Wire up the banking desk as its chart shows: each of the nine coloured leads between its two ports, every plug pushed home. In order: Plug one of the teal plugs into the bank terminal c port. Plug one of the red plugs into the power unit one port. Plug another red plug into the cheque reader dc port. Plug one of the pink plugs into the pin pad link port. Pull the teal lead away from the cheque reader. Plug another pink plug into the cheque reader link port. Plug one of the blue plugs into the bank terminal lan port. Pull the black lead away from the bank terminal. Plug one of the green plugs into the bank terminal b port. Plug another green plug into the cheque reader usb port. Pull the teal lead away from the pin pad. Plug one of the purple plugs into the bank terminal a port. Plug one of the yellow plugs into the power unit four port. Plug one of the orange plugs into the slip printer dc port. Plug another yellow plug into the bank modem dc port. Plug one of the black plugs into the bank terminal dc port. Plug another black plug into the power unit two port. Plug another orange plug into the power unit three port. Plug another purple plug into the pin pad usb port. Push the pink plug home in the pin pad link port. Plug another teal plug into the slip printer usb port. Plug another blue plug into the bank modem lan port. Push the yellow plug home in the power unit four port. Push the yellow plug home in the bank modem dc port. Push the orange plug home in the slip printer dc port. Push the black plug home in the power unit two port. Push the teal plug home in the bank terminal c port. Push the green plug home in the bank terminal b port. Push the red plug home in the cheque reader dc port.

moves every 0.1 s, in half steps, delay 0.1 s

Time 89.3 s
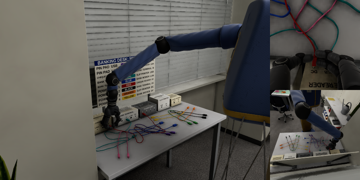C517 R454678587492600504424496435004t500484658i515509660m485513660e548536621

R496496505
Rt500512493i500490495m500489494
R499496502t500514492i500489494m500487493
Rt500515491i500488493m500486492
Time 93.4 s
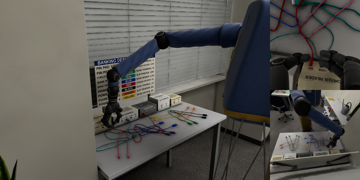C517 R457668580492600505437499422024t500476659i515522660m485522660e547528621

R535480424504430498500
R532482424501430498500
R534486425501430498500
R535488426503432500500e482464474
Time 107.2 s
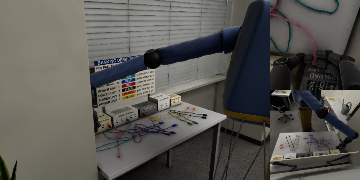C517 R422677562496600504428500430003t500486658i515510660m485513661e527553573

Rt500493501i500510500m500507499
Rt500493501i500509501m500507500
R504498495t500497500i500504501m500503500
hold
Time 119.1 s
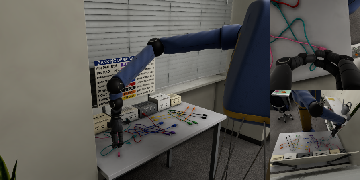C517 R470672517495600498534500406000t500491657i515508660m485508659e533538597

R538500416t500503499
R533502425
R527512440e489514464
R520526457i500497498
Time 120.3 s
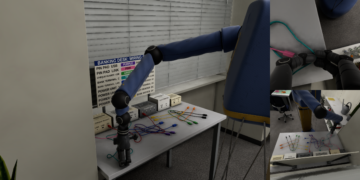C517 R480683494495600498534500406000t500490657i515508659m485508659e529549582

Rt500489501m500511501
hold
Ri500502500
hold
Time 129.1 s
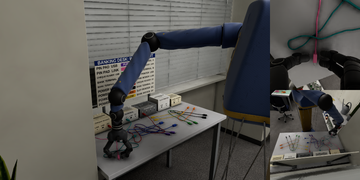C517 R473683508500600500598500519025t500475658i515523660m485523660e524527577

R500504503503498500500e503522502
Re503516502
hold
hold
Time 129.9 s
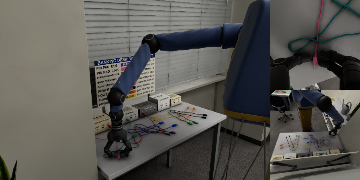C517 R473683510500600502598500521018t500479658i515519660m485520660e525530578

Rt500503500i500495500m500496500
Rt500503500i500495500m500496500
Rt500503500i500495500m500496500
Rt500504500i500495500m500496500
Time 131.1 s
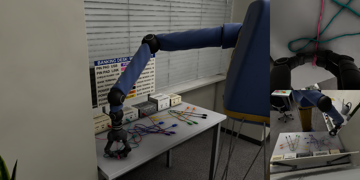C517 R473683510500600502598500521003t500485659i515510661m485513660e525530578

hold
R501488498m500487494
R501474498
R500452497
R498438499500504500500
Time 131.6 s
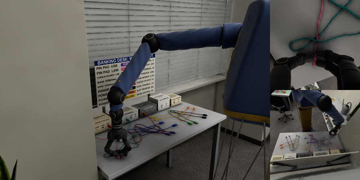C517 R473681510500600502598500521003t500485659i515510661m485513660e525529578

R494438508500516500500
R489448522500530500500
R482462534498548499500
R476474545500562497500
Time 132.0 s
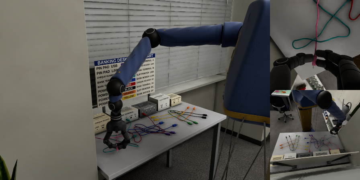C517 R472669512500600502600500510003t500485659i515510661m485513660e526522583

R473482550498570499500
R471484548498572499500e516520535
R473488552498572499500
R474490548498572499500
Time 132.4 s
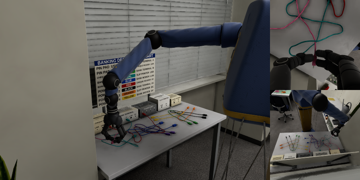C517 R466665523502600500592499461003t500485659i515510661m485513660e530525592

R474494551500572500500
R473494550499570502500
R472498551499572502500
R473500550499572502500
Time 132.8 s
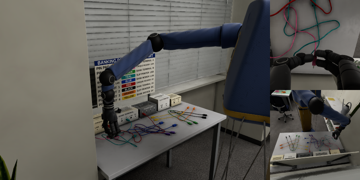C517 R460663534502600498559498419003t500485659i515510661m485513660e534531600

R473500550499572502500e514528521
R474504548499572502500e512528517
R473504550499570502500e514530515
R474508551500572503500e515536514
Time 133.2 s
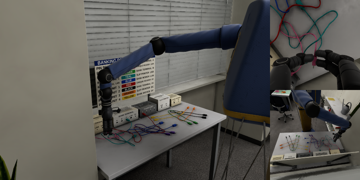C517 R454664545500600496509496400003t500485659i515510661m485513660e537537605

R474512548500572503500e514534511
R474514548500570503500
R475518546500566503500
R476522542500558503500
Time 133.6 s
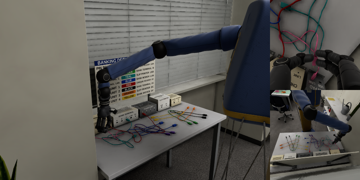C517 R448667556497600497457496410003t500485659i515510661m485513660e540543608

R477526538500544503500
R475526536500530503500
R475526534500516503500
R477524528
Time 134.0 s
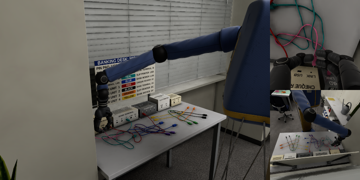C517 R442673565495600498429495430003t500485659i515510661m485513660e541550607

R484516518502500501500
R490508510
R496502505
R500498500502500501500
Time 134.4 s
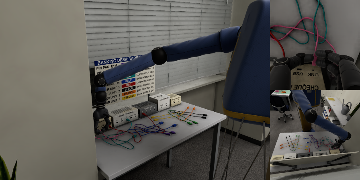C517 R438677570495600498427495432003t500485659i515510661m485513660e540552604

hold
hold
hold
R499496502497498498500
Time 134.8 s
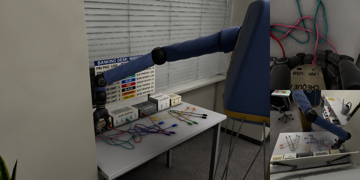C517 R438677571494600499427495432003t500485659i515510661m485513660e540552604

R496494505495498496500
R495494504495500496500
R496496505
R496498505
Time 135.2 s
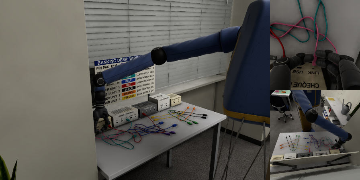C517 R437677571496600496428494431003t500485659i515510661m485513660e539552602

R495498506
R495498506
R495498506
hold
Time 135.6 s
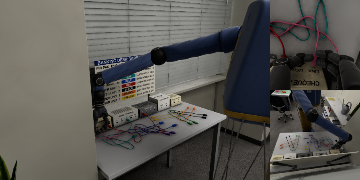C517 R436677573496600496427494431003t500485659i515510661m485513660e539552601

hold
hold
Rt500513491i500489493m500489494
R500498497t500506495i500497496m500496497
Rt500497499i500506498m500504499
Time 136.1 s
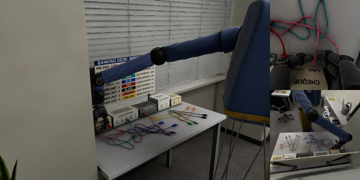C517 R436677573496600496427494431003t500485659i515510661m485513660e538552601

Rt500493500i500510499m500507500
R500498500505500504500t500493501i500510500m500507501
R500500500508500509500t500494501i500507501
R503502500510502510500t500498500i500502500m500502500
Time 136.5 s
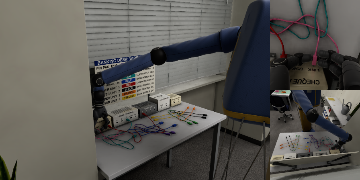C517 R435677573495600498428495431017t500479659i515519660m485519660e539552601

R503500500508502509500
Rt500501500i500499500
hold
R500498497
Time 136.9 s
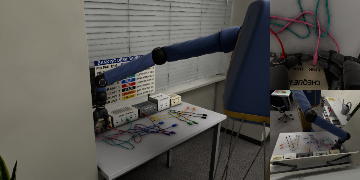C517 R435678574490599502427494432019t500478658i515520660m485520660e541553605

Rt500505500i500495500m500495500
hold
Ri500495500
Rt500503500i500495500m500495500
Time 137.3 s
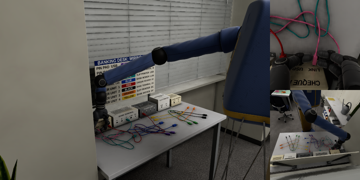C517 R435678574490599502427494432011t500483658i515516660m485516660e541553605

Rt500503500i500495500m500495500
Rt500500501i500495500m500501500
Rt500502499i500498499m500498499
Rt500508495i500494496m500493496
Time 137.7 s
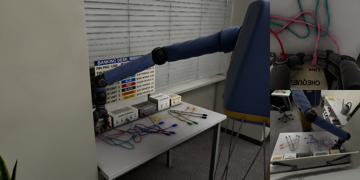C517 R435678574490599502427494432007t500483659i515512661m485515661e541553605

Rt500514492i500490494m500488494
Rt500515491i500488493m500487493
hold
Rm500487494
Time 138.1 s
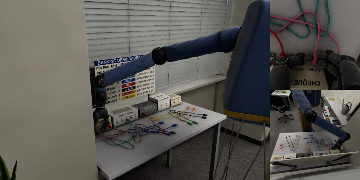C517 R435678574490599502427494432004t500485658i515511659m485513660e541553605

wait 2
R499496502
R496496505
R491496508
R489496512e490496483
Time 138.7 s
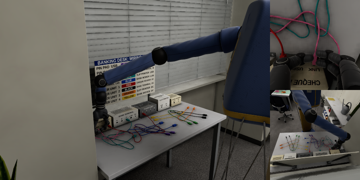C517 R435678574490599502427494432004t500485659i515511659m485513660e540553604

R489496514502502501500
R489496514
R493498510
hold
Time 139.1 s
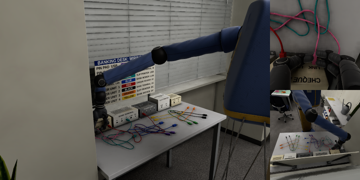C517 R434678575489599503427494432004t500485659i515511659m485513660e540552603

hold
R495498506t500513492i500490495m500489494
R498498503t500506496i500498498m500496497
R500498500t500497499i500506500m500504499
R500496500t500494500i500509501m500507500
R501496498t500493501i500510502m500508501
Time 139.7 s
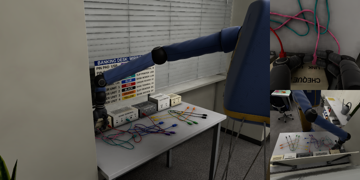C517 R434678575489599503427494432006t500484658i515512659m485514660e540552604

R502494497t500494501i500506502m500507501
R504486498t500498500i500502501m500506501
R506476495
R515468486t500501500
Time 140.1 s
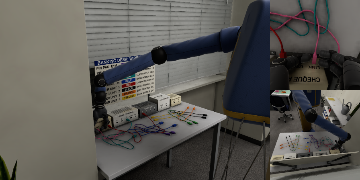C517 R434677575489599503427494432021t500477659i515521661m485521660e540551604

R529466482500504500500t500498500i500503500m500502500
R548462493500514500500m500501500
R568460513500524500500
R589458531500534500500m500499499e553486580
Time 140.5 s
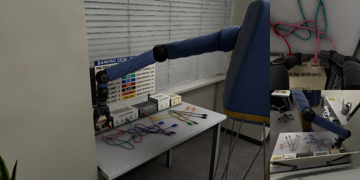C517 R440670573489599504424494436024t500477659i515522661m485524661e544548612

R606456542498540499500e563482587
R615460546500546497500e564462585
R623470549500550497500e559442579
R626478549500550497500e566456575
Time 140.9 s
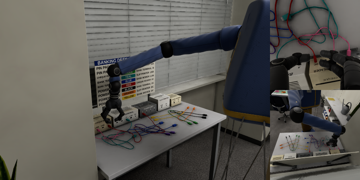C517 R461662582489599507409493460025t500476659i515523661m485523660e557543631

R626484549500550497500e567458568
R626492552500552497500e572466567
R628498553498552496500e578482563
R628504553498552496500e577476558
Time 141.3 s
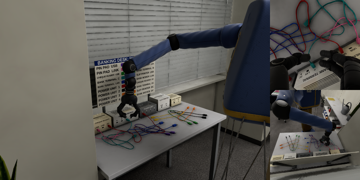C517 R488658593492599510400492496025t500476659i515523661m485523660e573533647

R626506552500552497500e578478553
R626514549500550497500e588500553
R623522549500550497500e593516549
R612526547500546497500
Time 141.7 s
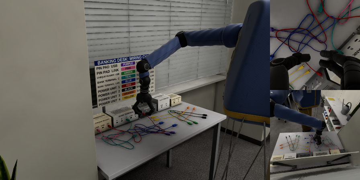C517 R515660604497599512406493534025t500476659i515523661m485523660e591529660

R600530540500540497500
R585532534500534497500
R570530527500528497500
R554524521501522498500
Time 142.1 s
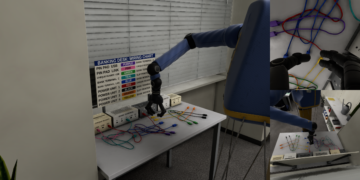C517 R537667614501599511421494561025t500476659i515523661m485523660e609534667

R544518515500518500500
R530512510500512500500e527504508
R519506504500506500500
hold
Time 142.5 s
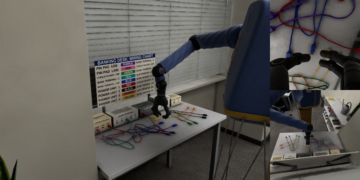C517 R546672618503599511430495571025t500476659i515523661m485523660e617536670

hold
hold
R501498498
hold
hold
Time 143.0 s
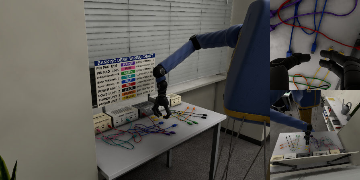C517 R547672618503599511430495572025t500476659i515523661m485523660e618536670

R496504492501502498500
R491514488501504498500
R486522485500506500500e494544491
R486526482500506500500e510574490
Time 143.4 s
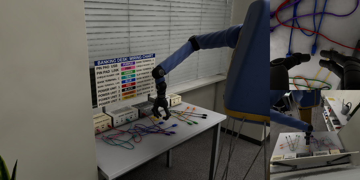C517 R546675617504599511432495573025t500476659i515523661m485523660e616537669

R488528483502506501500e515588486
R492530487502504501500e510566487
R496532492
R496524495502502501500
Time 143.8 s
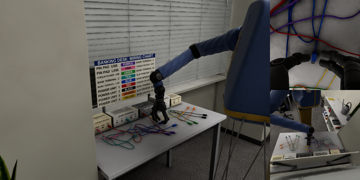C517 R544682614505599511434495575025t500476659i515523661m485523660e617552667

R500516497
R501506498500500500500
Rt500504500i500496500m500496500
hold
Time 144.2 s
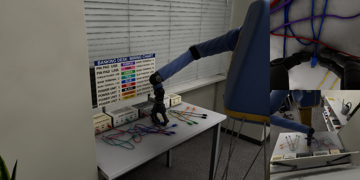C517 R543684614505599511435495576024t500476658i515523660m485523660e616555666

Rt500504501m500496501
Rt500503501i500496501m500496501
Ri500496501m500495500
Rt500502501i500496501m500495500
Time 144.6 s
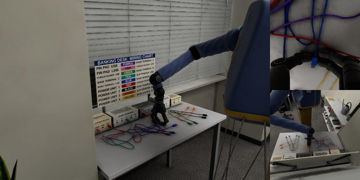C517 R543684614505599511435495576015t500481658i515519659m485518661e617555666

Rt500503501i500496501m500494500
Rt500498501i500496501m500500499
Rt500498500i500496500m500501499
Ri500495500
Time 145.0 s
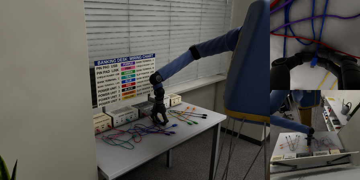C517 R543684614505599511435495576011t500481658i515515660m485515661e617555666

hold
Ri500496501
Rt500503500i500499500m500498499
Rt500508497i500496498m500493497
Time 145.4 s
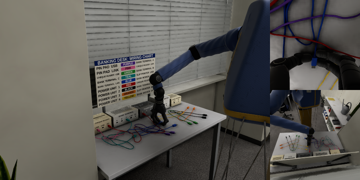C517 R543684614505599511435495576011t500480658i515511659m485516660e617555666

Rt500514493i500492495m500489494
Rt500514493i500490495m500488494
Rt500514493m500488494
hold
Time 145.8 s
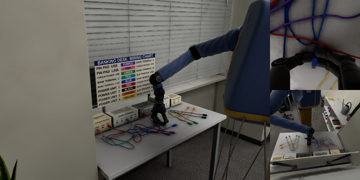C517 R543685614505599511435495576007t500483657i515511658m485515659e617555666

hold
Ri500490495
R501494498
R501486498
R501470498t500512493i500490496m500489495e512498504
R501456496t500510495i500493497m500491496e529526502
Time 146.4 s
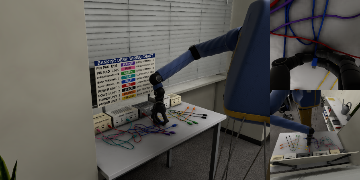C517 R543684614505599511435495576007t500483658i515511659m485515659e617555666

R498448496500498500500e537546498
R494452498500490500500i500492496m500490496e513514500
R482456497501480498500t500512493i500490495m500489495e482468504
R465470494501464498500t500511494i500491496e456444502
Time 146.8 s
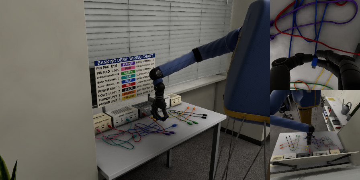C517 R543674614504599511433495574007t500483658i515511659m485515660e621559666

R453486492501450498500t500510495i500492497m500490496e444436498
R445494494501440498500t500511494i500492496e435426494
R441494496501432498500t500513493i500490495m500489495e440436490
R438494496503430500500t500514492i500489494m500487494e460468490
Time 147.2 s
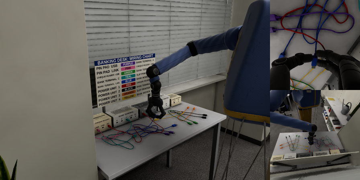C517 R533671614501599513412495547007t500483658i515511660m485515660e609545666

R439496494502432501500t500515492e474490491
R441498496500430500500i500488494e473488490
R439500495501430498500m500486493
R436500495502432501500
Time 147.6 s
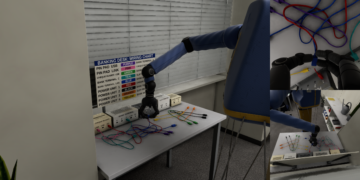C517 R520671613495599512400496496007t500483658i515510659m485515660e601539663

R439502494502434501500e486508492
R447502498502438501500
R456506499502448501500
R458512509500462503500
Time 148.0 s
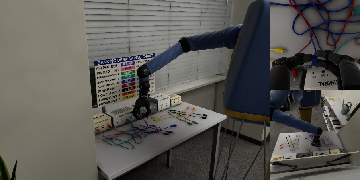C517 R506672613490599510414497449007t500483659i515510660m485515660e595539660

R461518516500474503500
R469520522
R475518524502496501500
R484512518t500514492i500490494m500488494
